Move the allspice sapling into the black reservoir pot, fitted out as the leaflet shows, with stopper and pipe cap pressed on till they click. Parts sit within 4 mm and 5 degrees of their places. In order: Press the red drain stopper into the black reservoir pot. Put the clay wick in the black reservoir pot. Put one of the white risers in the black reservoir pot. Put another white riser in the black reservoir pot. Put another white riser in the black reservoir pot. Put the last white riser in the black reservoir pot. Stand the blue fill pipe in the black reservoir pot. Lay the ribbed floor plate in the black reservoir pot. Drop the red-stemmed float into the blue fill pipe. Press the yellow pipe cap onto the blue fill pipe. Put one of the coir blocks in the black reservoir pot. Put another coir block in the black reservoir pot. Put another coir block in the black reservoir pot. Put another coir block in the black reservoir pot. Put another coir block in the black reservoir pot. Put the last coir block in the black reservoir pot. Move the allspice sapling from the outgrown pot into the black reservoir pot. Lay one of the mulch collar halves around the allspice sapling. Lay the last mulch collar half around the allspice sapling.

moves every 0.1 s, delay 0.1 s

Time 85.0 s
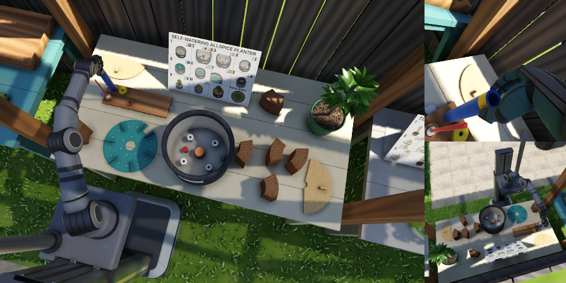C573 R370796421500600500488500599031t513518605i517561605m503560605e376735318

Rt500505499i500496500m500495500
Rt500500499i500501500
Rt500506499i500498500m500499500
Rt501515496i500493498m500498498
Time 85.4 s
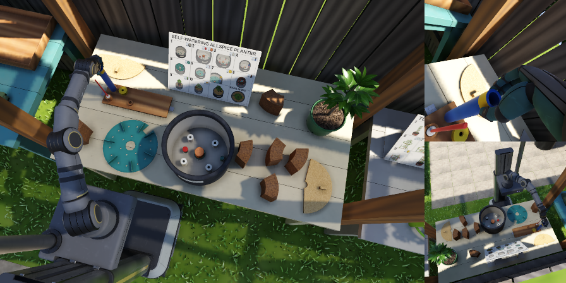C573 R370796421500600500488500599028t513518604i517559605m503557605e376735318

Rt501521495i500489497m500496498
Rt501517495
Rt501516496m501494498
Rt501513497i499492498
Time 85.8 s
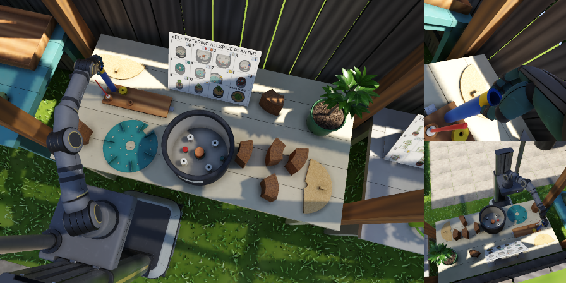C573 R370796421500600500488500599025t513521604i518559605m503558605e376735318

hold
hold
R501484499
R501467499
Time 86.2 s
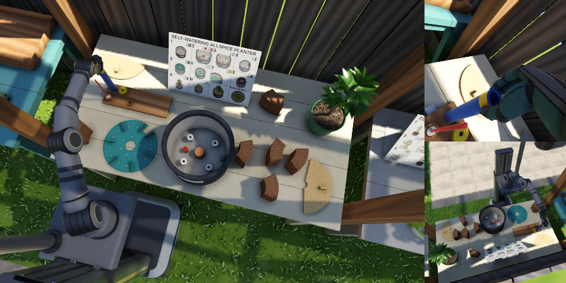C573 R370796421500600500488500599025t513521604i517559605m504558605e376735318

R502448499501500500500
R505438498
R512433495500502500500t501515496i500490498
R521434491500503500500t501518495i500489497m500493498
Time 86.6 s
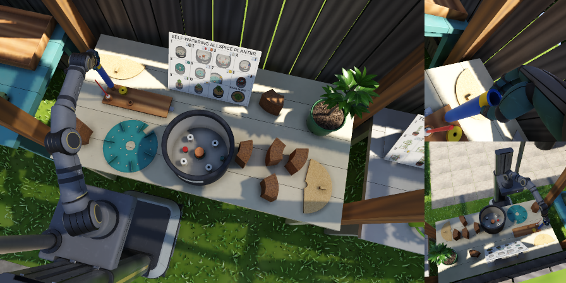C573 R370780421500600500488500599025t513521604i517559605m504558605e378729316

R533441486500505500500t502520494i500488497
R544449482500506500500
R553461478500507500500t502519494
R560471475500508500500
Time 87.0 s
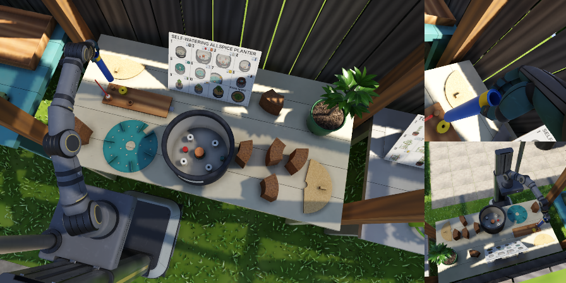C573 R381761417500600501494499600025t513521604i518558605m503558605e382720312

R563480474500508500500
R565485473500508500500
R565488473500508500500
R565489472500508500500e515484485
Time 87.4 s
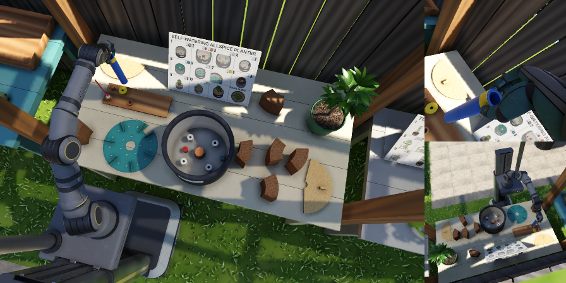C573 R402754409500600501503499600024t513521604i518558605m503558605e388711305

R565489471500508500500
R564489470500508500500
R563489469500508500500
R563489467500509500500
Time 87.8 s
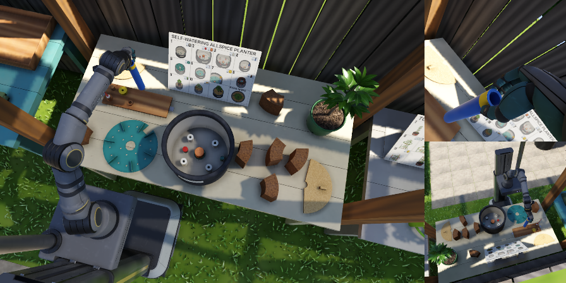C573 R423751399500600501512499599024t513521604i518558605m503558605e393707300

R562490465500509500500
R560489463500508500500
R559489462500508500500
R558489460500508499500
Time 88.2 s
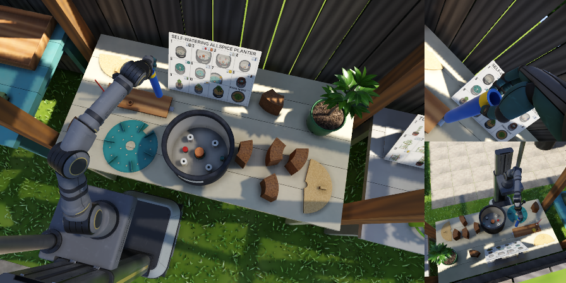C573 R444748388500600502521498598024t513521604i518558605m503558605e399704295

R557489459500508499500
R556489457500508500500
R554489456500508500500
R553489454500509500500
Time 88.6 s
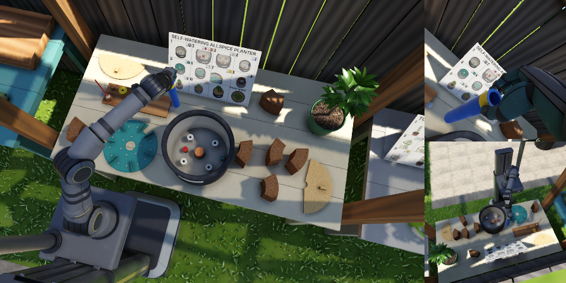C573 R463744375500600502530498595024t513521604i518558605m503558605e404702291

R552489453500509500500m500492497
R551489452500509500500e514501493
R550490451500508499500
R549491450500508499500
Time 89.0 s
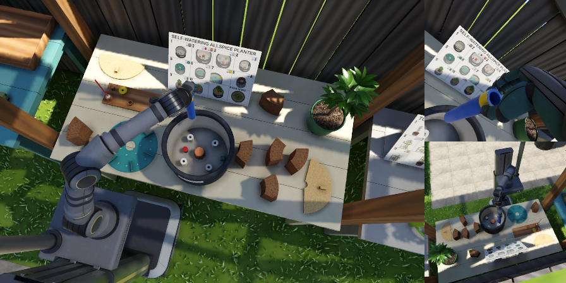C573 R480741360500600502540498592024t513521604i518558605m503558605e409702288

R549494450500508500500
R549499451500508500500
R547511453500508500500
R543525457500507500500
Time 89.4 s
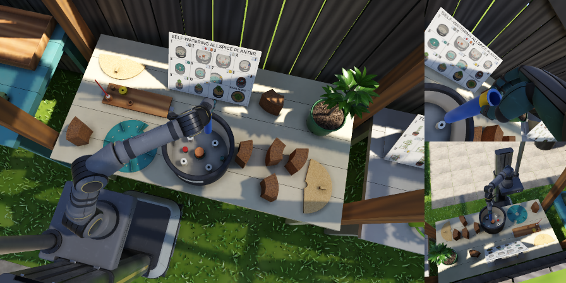C573 R497739343501600502548498588024t513521604i518558605m503558605e417704286

R535541465500506499500
R526554474500504499500
R515563485500503500500
R508568492
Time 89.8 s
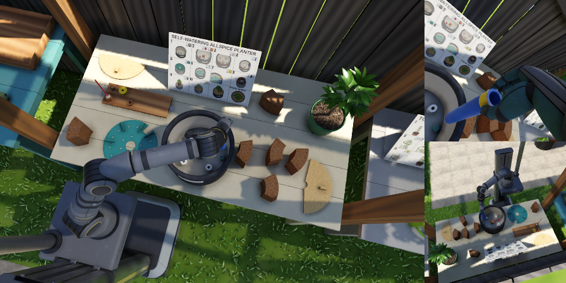C573 R508753332501600502553497585024t513521604i518558605m503558605e422706285

R503569497
R500568499e509511508
R500557500
R499545500
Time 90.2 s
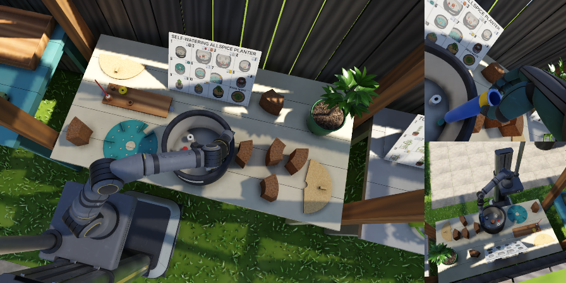C573 R510776331501600502554498584024t513521604i518558605m503558605e425710287

R500527500
hold
hold
hold
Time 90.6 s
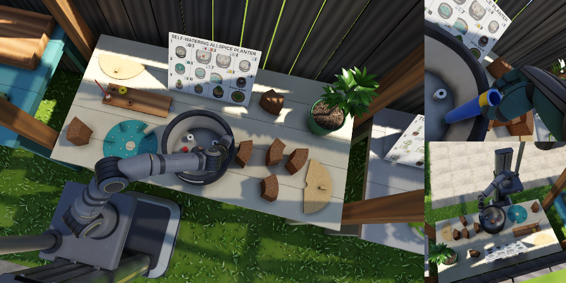C573 R509785331501600502554498584024t513521604i518558605m503558605e426711288

hold
R500500500
R499503500499500500500
R499505500
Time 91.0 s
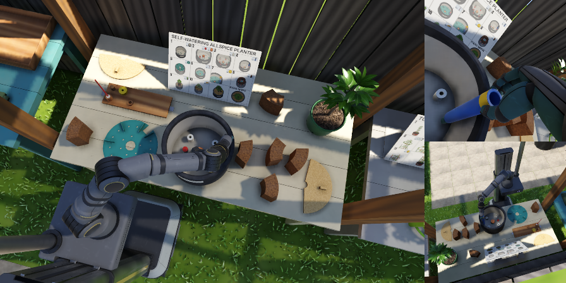C573 R509785331501600502554498584024t513521604i518558605m503558605e426712288

R499506500499500501500
R499506500
R500507500
R500507501
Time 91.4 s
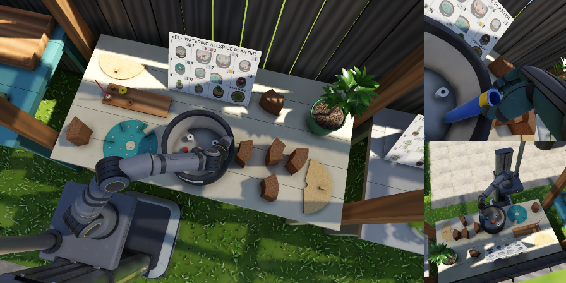C573 R509787331500600501554499584024t513521604i518558605m503558605e427712288

R500507501
R500507500
R500507500
R500507500
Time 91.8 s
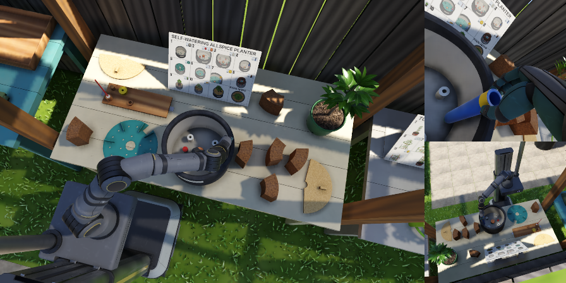C573 R509790331500600501554499584024t513521604i518558605m503558605e428713289

R500507500t502518495i499487496m501492497
R500507500
R500507500
R500506501
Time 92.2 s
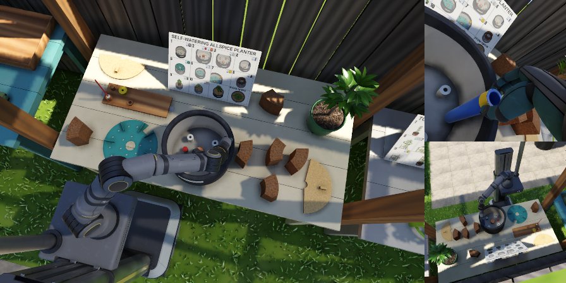C573 R509792331500600501554499584024t514521604i518558605m503558605e428714289

R500506501
R500507501
R499507500
R499507500
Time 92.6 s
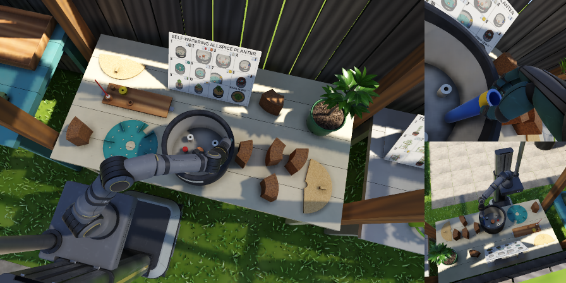C573 R509795331500600501554499584024t514521604i518558605m504558605e429715289

R500506500
R500505500
hold
R500499500
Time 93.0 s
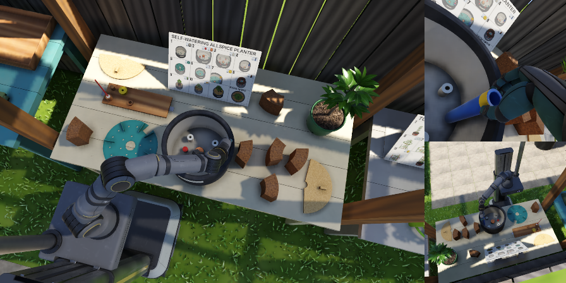C573 R509796331500600501554499584024t514521604i518558605m504557604e429715289

hold
hold
hold
hold
hold
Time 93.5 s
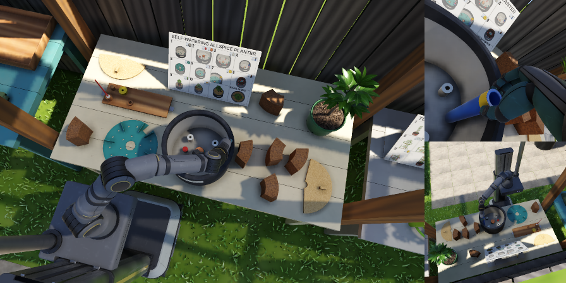C573 R509796331500600501554499584025t514520605i518558605m503558605e429715289

Rt501513497i499492498m500495499
Rt500503500i500498500m500499500
Rt500499500i500501500m500501500
Rt500499500i500501500m500501500
Rt500499500i500502500m500502500
Rt500498500i500502500m500503500
Rt500492500i500508500m500507500
Rt500493500
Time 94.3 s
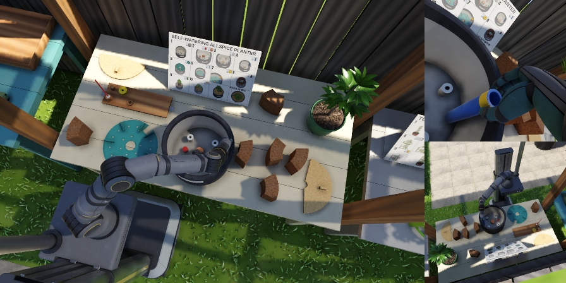C573 R509796331500600501554499584033t513516605i518562605m503562605e429715289

hold
Rt499499499i500501500
R500496500m500501500
R500482500t499500500
R498465501
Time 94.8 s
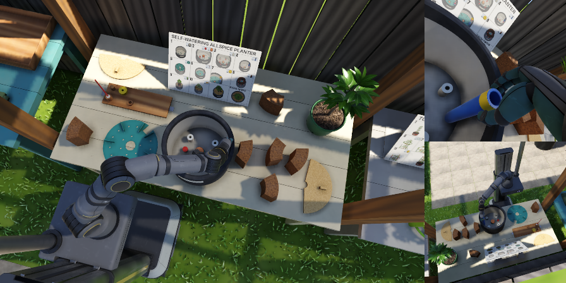C573 R509795331500600501554499584042t513512604i518567605m503566605e429714289

R492449503500498500500
R482443506500495500500t500504500i500496500m500496500
R466451511499492500500t500510500i500491500m500491500
R451468515499489500500t500512500i500488500m500488500
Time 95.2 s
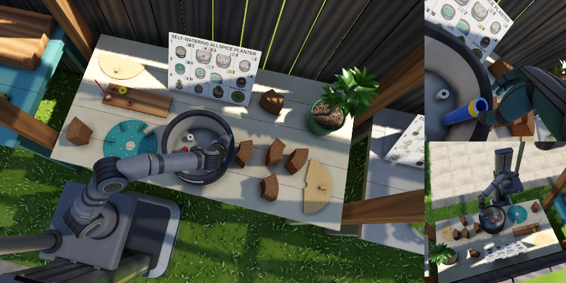C573 R506780332500600501552499586039t512513605i518565605m503565605e422707286

R440488519499487500500t500502500i500499500m501500500
R435504520500485501500t501507498i499496499m500498499
R434514521500485501500t500502500i500497500m500497500
R434518521500484501500t500504499i500497500m500498500
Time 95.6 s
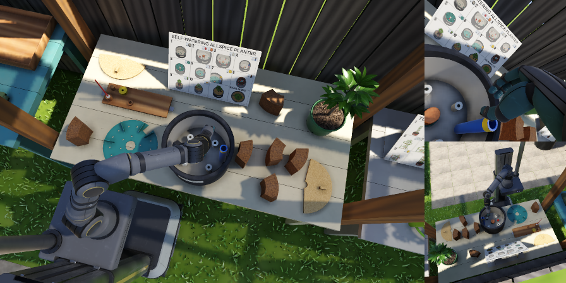C573 R487775337501600501539499592024t513522604i518558605m504559605e411700281

R434519521499485501500t501509498i500494499m500497499
R434520520499484500500t500501500i500499500m500498500
R434520520499485500500t500502500i500498500
R434520520500485500500t499495502i500502501m500501501
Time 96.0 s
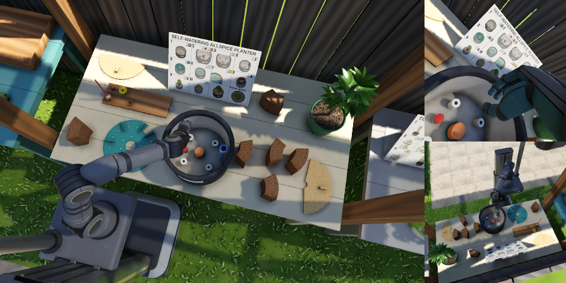C573 R465782344500600501522499598015t513527603i518553605m504555605e405697278

R435519521500485501500t500499500i500501500m500501500
R435519520500484501500t500508498i500495499m500497499
R435520520499484501500t500501500i500499500m500499500
R435520520500485500500t500507498i500496499m500498499
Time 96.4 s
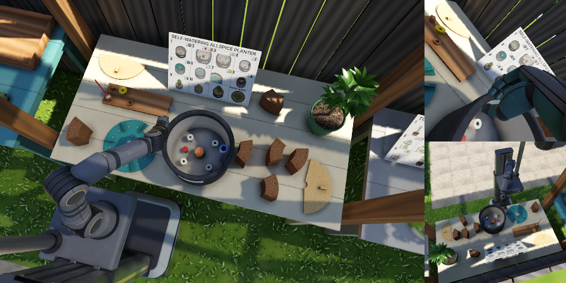C573 R443788350500600500505500600012t513528603i518552605m504554605e401696277

R435520520500485500500t500496502i500502501m500500501
R435519520500485500500t500496501
R435519520500485500500
R435520520500486500500
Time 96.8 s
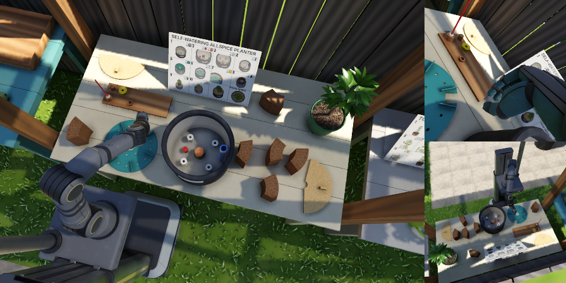C573 R421795356501600500487500599014t513526604i518553605m503554605e399696280

R438524520500488501500i500501500e493508522
R445528517500490501500
R461531512
R479529506500497500500
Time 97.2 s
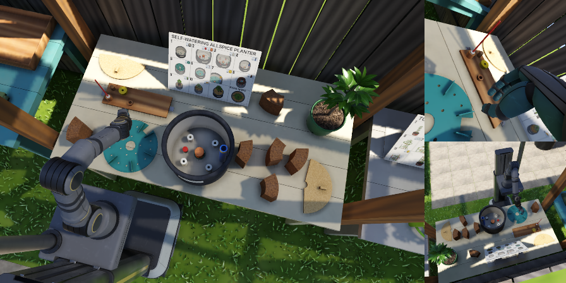C573 R401803362500600500474500597016t513525604i518554605m503554605e397699287

R492519503
R498509501
hold
hold
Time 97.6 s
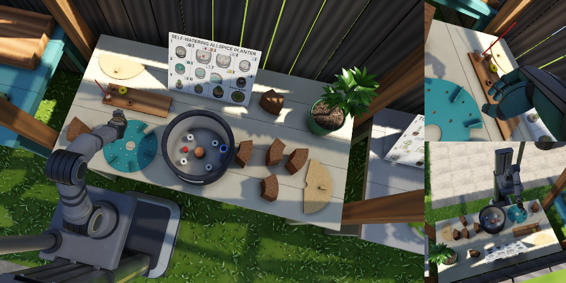C573 R397809363500600500472500596016t513525604i518554605m503554605e398701291

hold
B500498500
B497489500
B494475499
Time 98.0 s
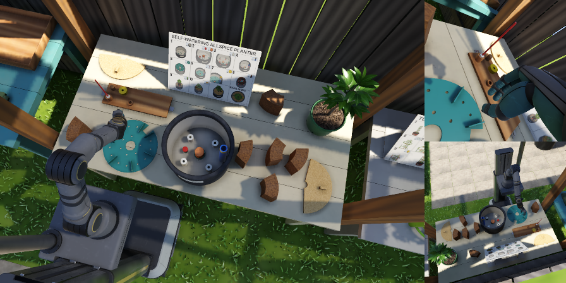C573 R397809363500600500473500596016t513525604i518554605m503554605e400701290

B490460499
B488450499
B486444499
B487445498
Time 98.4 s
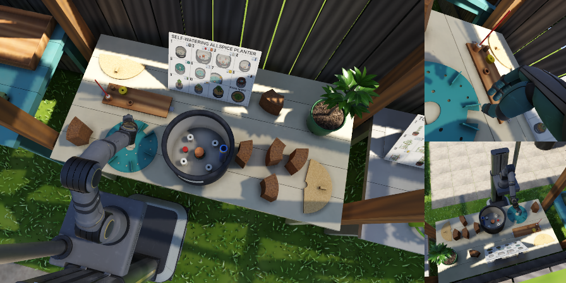C573 R414809355500600500473500596016t513525604i518554605m503554605e418701281

R500500500 B488451499
B491462499
B494476500
hold
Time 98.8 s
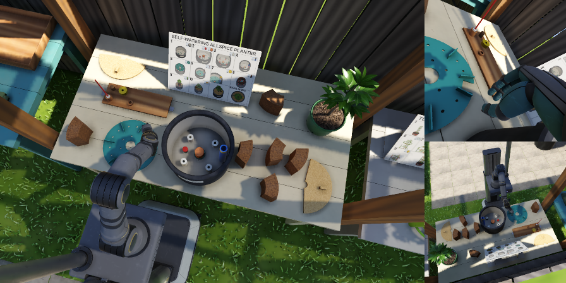C573 R432809346500600500473500596016t513525604i518554605m503554605e433701274

hold
hold
hold
hold
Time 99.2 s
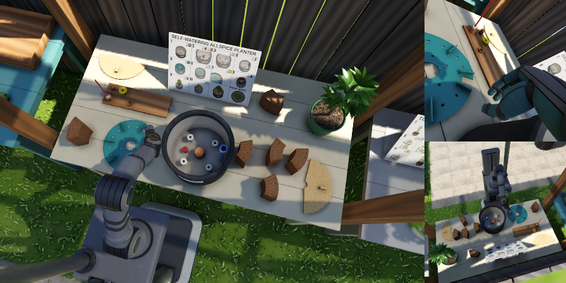C573 R432810346500600500473500596016t513525604i518554605m503554605e433701274

R487503504500497500500
R472506509500493500500
R454510513500489500500
R444513515500487500500
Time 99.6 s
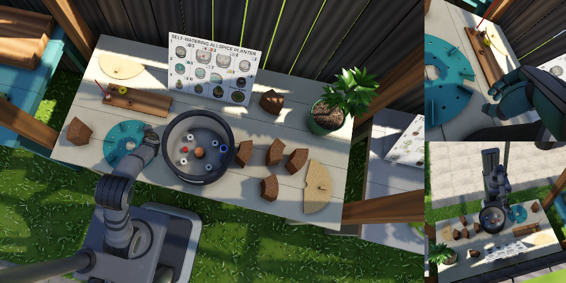C573 R427811348500600500469500595016t513525604i518554605m503554605e432703276

R438514511500485500500
R436515504500485501500
R438515491500485501500
R440516477500485501500
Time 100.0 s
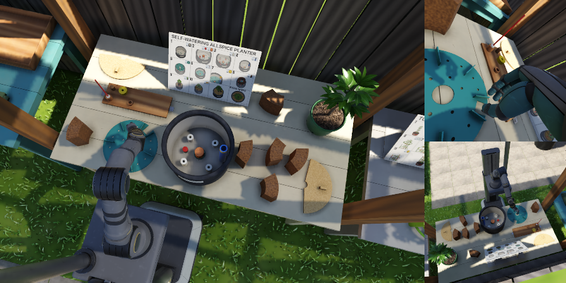C573 R407816350500600500454501589016t513525604i518554605m503554605e426706282

R446516465501485500500
R452517457501485500500
R459524457500485500500
R467532462500485500500e462514507
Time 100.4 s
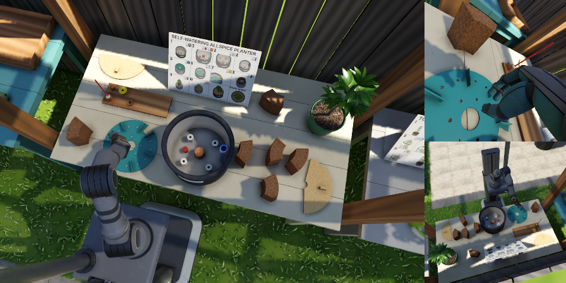C573 R389821339500600500439500579016t513525604i518554605m503554605e416707282

R479536475500489500500e463521512
R490534487500493500500e467523513
R498522496e479517509
R500511499500498500500
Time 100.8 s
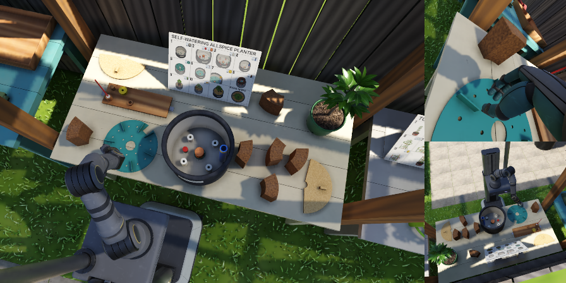C573 R382833331500600500430500571016t513525604i518554605m503554605e405713286

R501503500
hold
hold
hold
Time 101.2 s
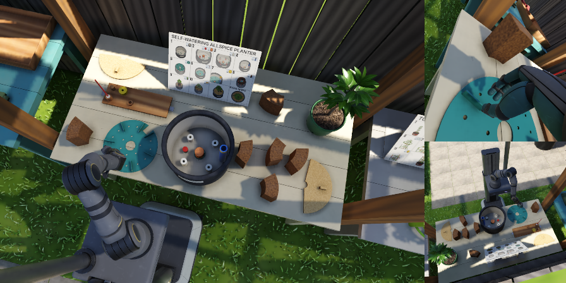C573 R382834331500600500429500570016t513525604i518554605m503554605e404714286

R501501500
R500503500
R500505500e492505501
R500506500e490506501
R501506500e490507501
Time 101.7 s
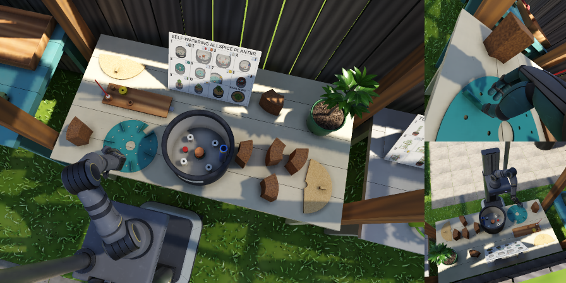C573 R382836331500600500429500570016t513525604i518554605m503554605e402716286

R501506500
R502507500
R501507500
R501507500
